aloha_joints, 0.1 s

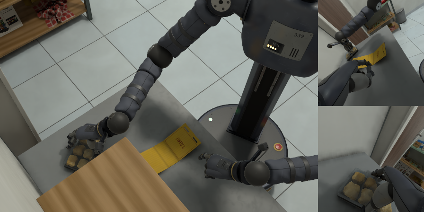R joints 20 31 -10 76 -10 -76 97, 578 -512 27, 32 -7 -95, 7 -99 9, 96, tips 16 -17 121, 21 103 125, 4 95 125, -12 95 122, -27 102 103. L joints 49 19 -65 86 80 -63 -47, 467 -54 81, -1 -9 -100, 14 99 -9, 0, tips 32 -78 94, 29 -110 121, 5 -40 64, -10 -38 59, -22 -38 55. Torso joints 779. Base. Camera 988 -32 1309, -47 -21 -86, -43 90 1
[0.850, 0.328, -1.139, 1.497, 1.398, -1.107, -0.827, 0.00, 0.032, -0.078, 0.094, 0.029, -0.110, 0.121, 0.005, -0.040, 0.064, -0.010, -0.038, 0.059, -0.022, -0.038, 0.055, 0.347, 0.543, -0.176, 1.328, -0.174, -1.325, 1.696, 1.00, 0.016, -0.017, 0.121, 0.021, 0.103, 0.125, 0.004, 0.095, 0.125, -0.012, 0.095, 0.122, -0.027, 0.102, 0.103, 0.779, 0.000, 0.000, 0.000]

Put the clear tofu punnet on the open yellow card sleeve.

[0.850, 0.327, -1.139, 1.496, 1.398, -1.107, -0.827, 0.00, 0.033, -0.078, 0.095, 0.028, -0.110, 0.122, 0.005, -0.040, 0.063, -0.010, -0.037, 0.059, -0.022, -0.037, 0.055, 0.348, 0.543, -0.177, 1.326, -0.174, -1.323, 1.697, 0.84, 0.015, 0.005, 0.127, 0.021, 0.095, 0.127, 0.004, 0.091, 0.125, -0.012, 0.094, 0.122, -0.028, 0.100, 0.104, 0.779, 0.000, 0.000, 0.000]
